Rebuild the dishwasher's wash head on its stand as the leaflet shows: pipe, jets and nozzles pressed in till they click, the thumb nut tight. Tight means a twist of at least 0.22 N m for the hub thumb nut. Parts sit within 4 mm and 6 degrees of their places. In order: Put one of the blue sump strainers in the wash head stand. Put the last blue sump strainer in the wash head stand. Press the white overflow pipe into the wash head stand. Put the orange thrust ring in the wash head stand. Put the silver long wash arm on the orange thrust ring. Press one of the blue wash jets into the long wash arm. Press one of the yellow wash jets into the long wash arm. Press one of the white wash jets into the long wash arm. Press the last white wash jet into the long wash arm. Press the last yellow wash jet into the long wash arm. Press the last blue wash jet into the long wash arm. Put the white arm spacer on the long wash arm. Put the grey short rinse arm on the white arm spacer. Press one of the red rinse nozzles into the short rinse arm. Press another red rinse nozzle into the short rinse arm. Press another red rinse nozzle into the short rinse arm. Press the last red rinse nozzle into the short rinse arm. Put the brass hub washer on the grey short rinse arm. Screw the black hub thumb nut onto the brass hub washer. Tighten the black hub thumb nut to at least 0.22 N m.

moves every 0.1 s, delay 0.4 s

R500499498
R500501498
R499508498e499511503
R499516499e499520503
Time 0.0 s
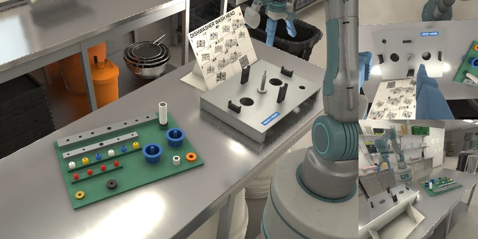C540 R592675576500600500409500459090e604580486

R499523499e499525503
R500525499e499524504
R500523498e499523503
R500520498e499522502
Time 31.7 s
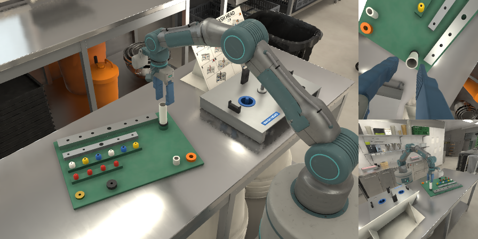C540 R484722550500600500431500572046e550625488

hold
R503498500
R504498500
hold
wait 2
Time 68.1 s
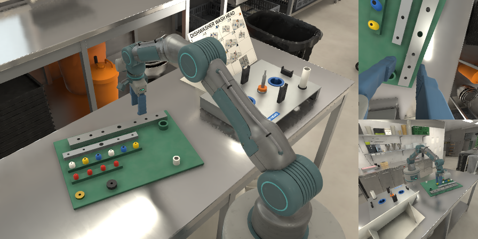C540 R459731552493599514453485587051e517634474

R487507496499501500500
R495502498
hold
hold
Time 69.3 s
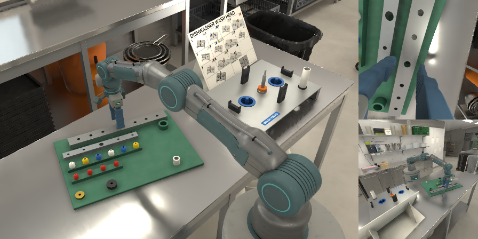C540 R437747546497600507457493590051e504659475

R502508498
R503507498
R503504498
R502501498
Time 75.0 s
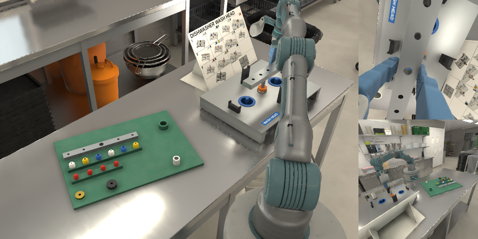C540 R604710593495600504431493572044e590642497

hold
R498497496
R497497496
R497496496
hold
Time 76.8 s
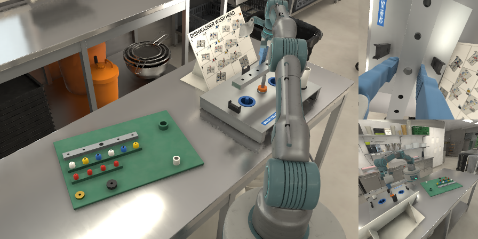C540 R593711595495600504431494572044e585643498

R499507497
R499505498
R500504498
R500504497
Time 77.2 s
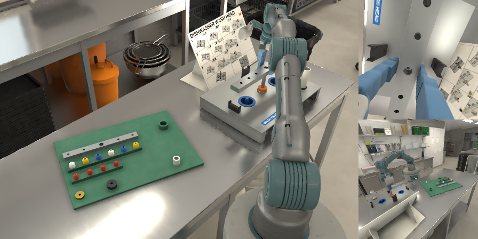C540 R593715596495600505431493572044e584642498

R500508497
R499513497
R499516497
R499516498
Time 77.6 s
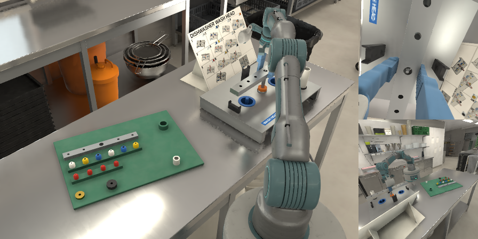C540 R593720596495600505431493572044e584643498

R499516497
R499516497
R500512498
R500508498
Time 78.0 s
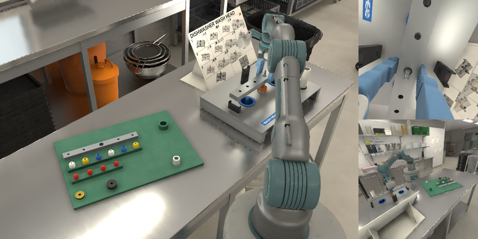C540 R593726596495600505431493572044e584644498

R500504497
R499502497
hold
R499499498
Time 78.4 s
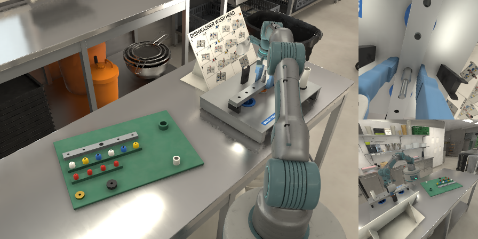C540 R593734596495600505431493572044e584647500

hold
hold
hold
R499499498500500500514
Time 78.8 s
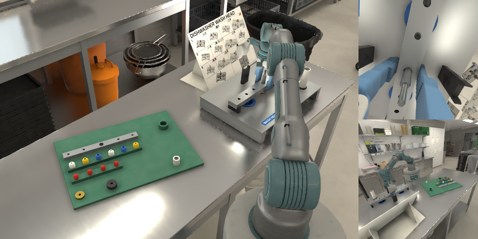C540 R593735595495600505431493572044e584648500

R499499498500500500506
hold
hold
R500497498
R499488499
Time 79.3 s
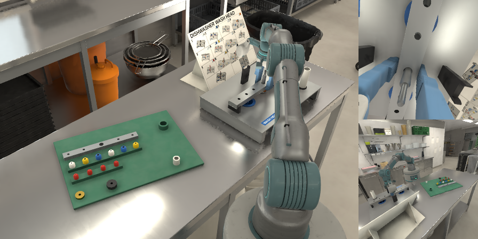C540 R593735595496600505431494572044e584648500

R498478500
R498465500
R499458498
R500458498
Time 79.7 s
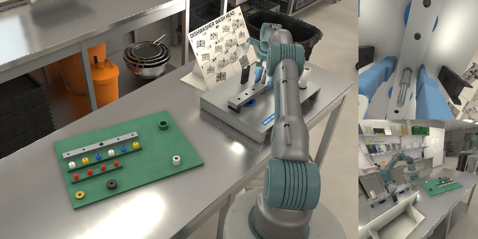C540 R592735595495600504431494572050e584648500

R499466496
R492477493
R483485488500500500483
R470492481
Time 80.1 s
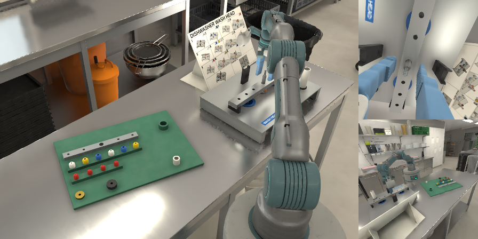C540 R592720596495600505431493572050e584645499

R461496475
R454499471501500501500
R453502470
R452504470
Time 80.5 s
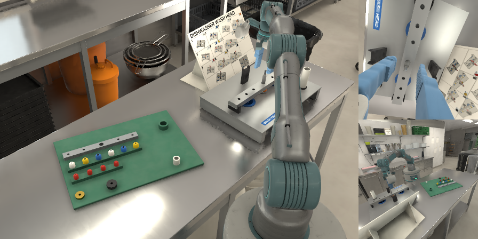C540 R587712593495600505431493572046e582639496

R452505470
R451506470
R452507470
R452508470
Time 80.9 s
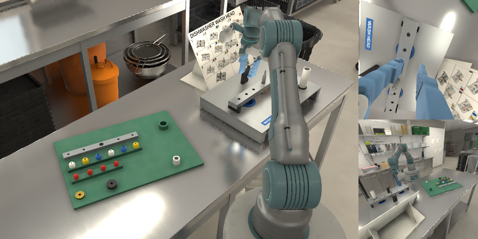C540 R568713582495600506431492572033e574623487

R452508470
R452508470
R452508471
R453508471500500501500
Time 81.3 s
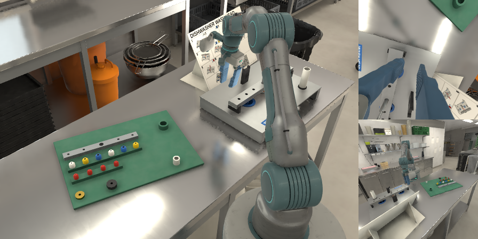C540 R547716570495600506431492572033e564615480

R453509471
R453510470
R452510471
R453510471501500501500
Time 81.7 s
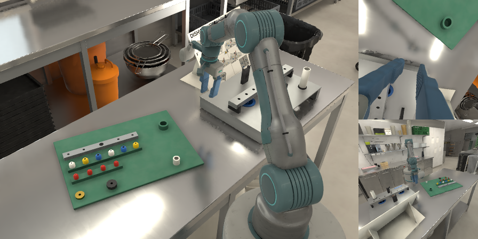C540 R529720559495600506431492572033e555611474

R453510471
R453510470
R453511471
R454512471
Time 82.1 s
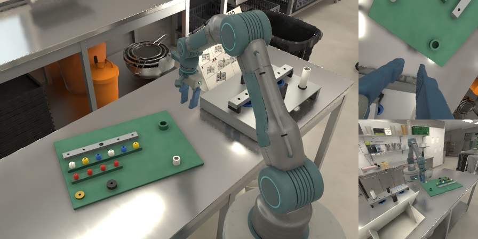C540 R506725546494600506431492572033e545610469

R454512472
R454511472
R454512472
R454512472
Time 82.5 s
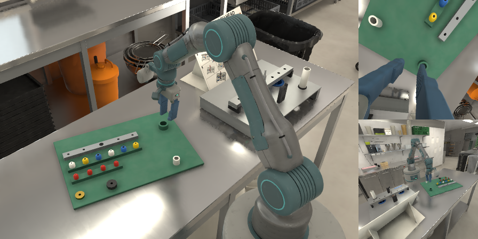C540 R488730535494600507431491572033e534611465

R456512472
R461511475501499501500
R468510480
R479506486
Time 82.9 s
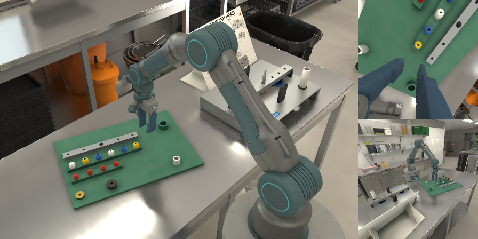C540 R465736522494600507431491572033e523615461

R489503492
R496500496
hold
R501499499500500501500
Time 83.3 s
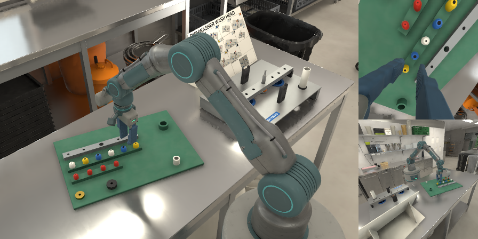C540 R449741513494600508431490571033e513621457

hold
hold
hold
hold
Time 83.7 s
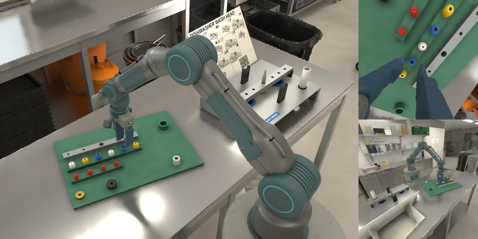C540 R447742512493599508431490571033e511622457

R502498501
R504498502
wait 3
R499506497
R498514494
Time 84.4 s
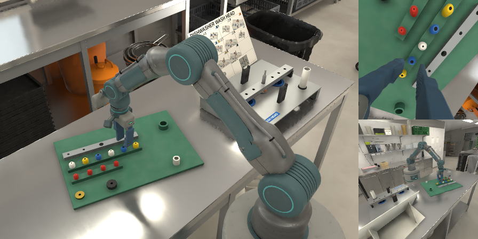C540 R447742512493599508431489571033e511622457

R498518494
R500516496
R502513497
R503509497
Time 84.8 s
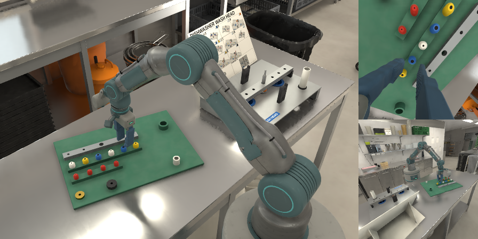C540 R447743512493599508431489572033e511622457

R502504498
hold
hold
R502498500500500500467
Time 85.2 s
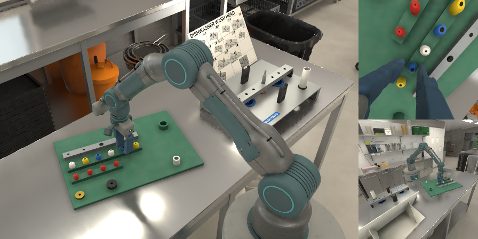C540 R446751510493599508431490572033e508626458

hold
hold
hold
hold
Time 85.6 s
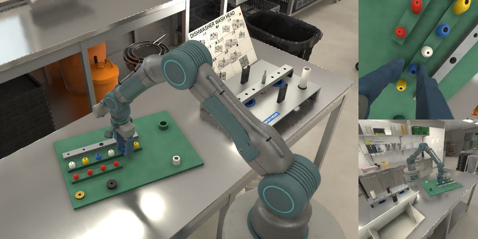C540 R447752510493599508431490572033e508627458

hold
R501497499
R501493499
R501488499
R501486500
R502487500
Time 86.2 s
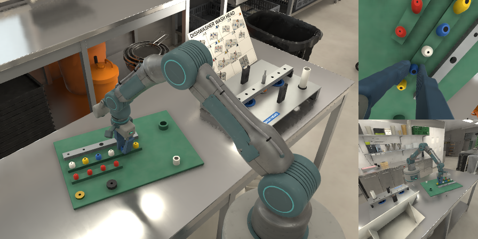C540 R447752510493599508431490572020e508626458

R502491499
hold
hold
R501499500
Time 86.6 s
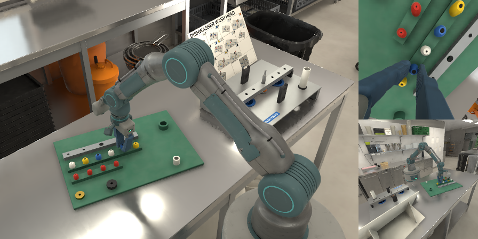C540 R447748510493599508431489571020e509624457

R502497501
R507490503
R513482507
R522474512
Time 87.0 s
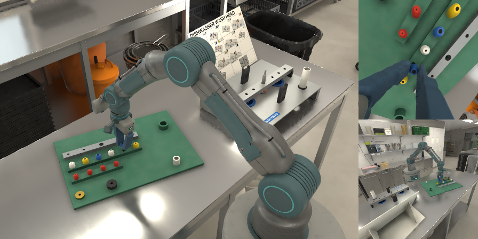C540 R447747510493599508431490572020e509623457

R531470517
R537470521
R540472523
R542475525
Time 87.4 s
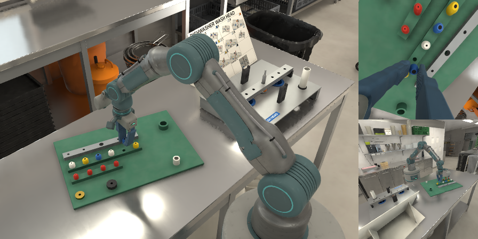C540 R449743511493599508431489571020e512621457

R543477525
R544479525
R544480526
R545482526
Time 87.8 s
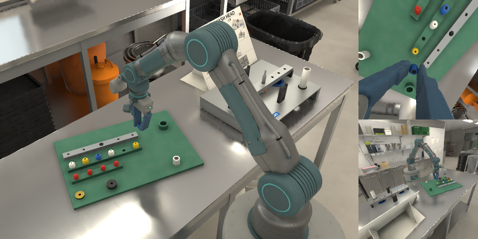C540 R466730521492599508431489571020e522613458

R545484527
R545484527500501500500
R545485527
R546486526
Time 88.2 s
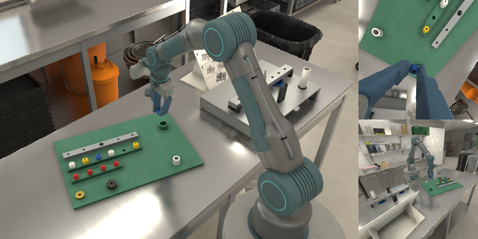C540 R484722532492599508431489571020e534607460

R546487526
R546488526
R545489527
R545490527
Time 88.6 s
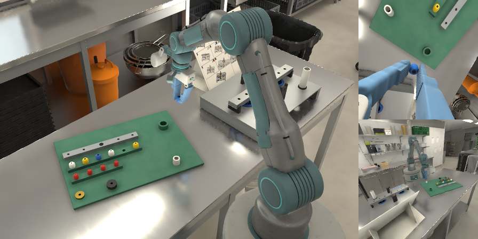C540 R503716544492599507431489572020e544605463

R545490527
R546491527
R546491527
R545492527
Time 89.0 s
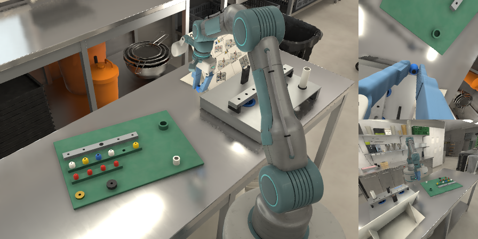C540 R523711556492599507431489572020e552606468

R545492527
R546493526
R546493526
R545494526
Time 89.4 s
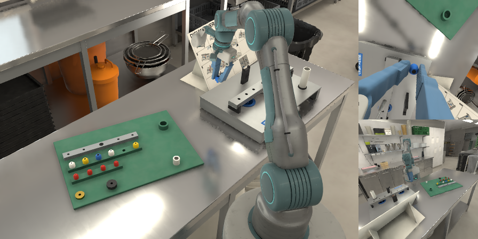C540 R543708568492599507431489572020e561609474

R545495527
R545496527
R544498526
R538499522
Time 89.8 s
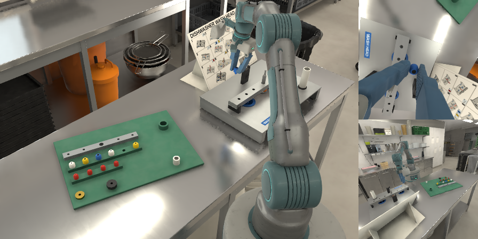C540 R560705578492599507431489572020e569616481

R531500517
R521500511
R512500506
R505499501
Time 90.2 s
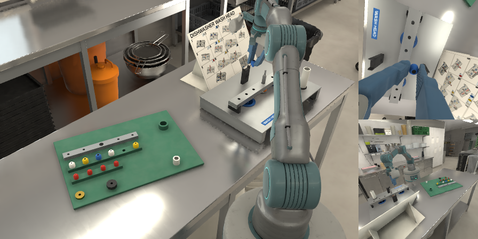C540 R582704591492599507431490572020e578628491

hold
hold
hold
hold
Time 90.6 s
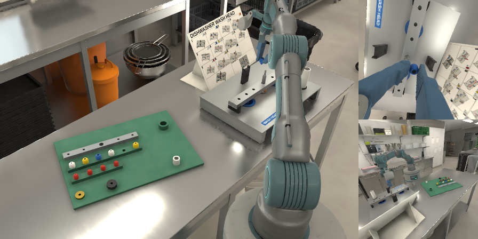C540 R590704596493599507431489572020e584639496

hold
R498499498
R497498497
R497498497
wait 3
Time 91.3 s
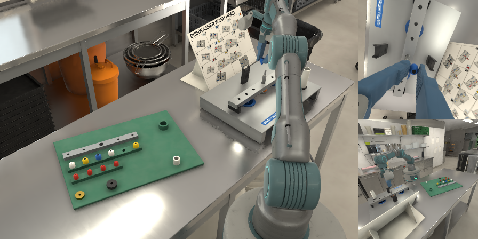C540 R590705596493599508431489572020e584640496

B501497500
B503487500
B507473500
B510459500
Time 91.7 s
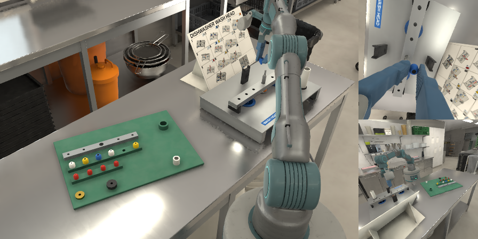C540 R590704596493599508431489572020e583639496

B512449500
B514443500
R500498497 B515441499
B514443499
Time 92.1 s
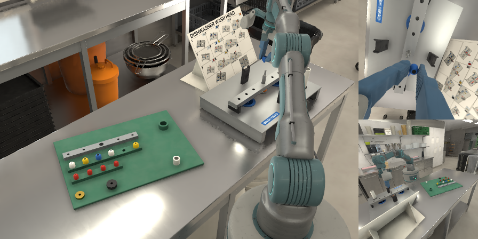C540 R595704601493599508431490572020e588640500

B512449500
B510459500
B507472500
B503487500
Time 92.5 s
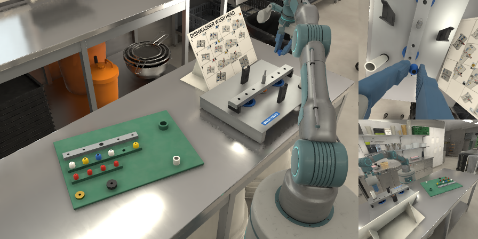C540 R616705617493599508431489572020e607640515

hold
hold
hold
hold
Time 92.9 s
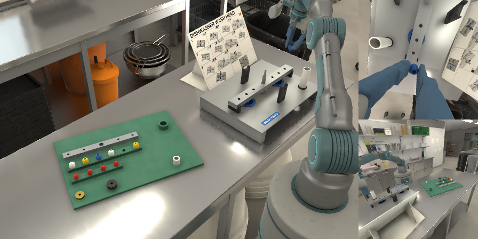C540 R628705627492599507431489572020e621638526

hold
hold
hold
R500506497
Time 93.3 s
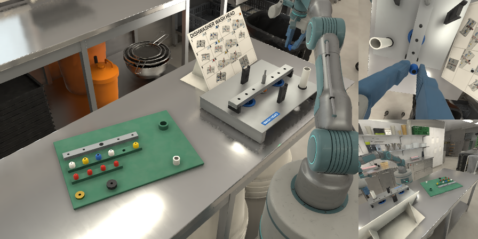C540 R628704626493599508431490572020e621639526

R500516498
R500525498
R500530498
R500530497
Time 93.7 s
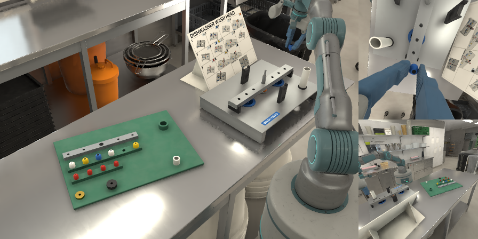C540 R628705626493599508431489572020e622639526

R500526497
R500518498
R500512498
R500505498
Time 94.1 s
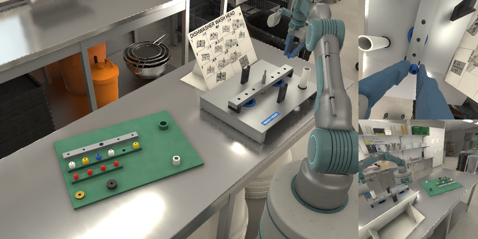C540 R628717626493599507431490572020e622640527

hold
hold
hold
R499498498500499500500
